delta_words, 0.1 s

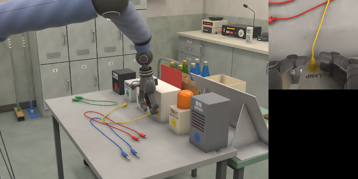R 65 565 1442, 10 99 4, -33 -1 94, 27, tips 0 -25 159, 15 23 160, -15 27 160. Camera 620, -1 30 95, 100 2 0

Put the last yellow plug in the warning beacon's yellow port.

R left 33 up 24 near 1 ccw 2 close 2t500499500i500500500m500497500
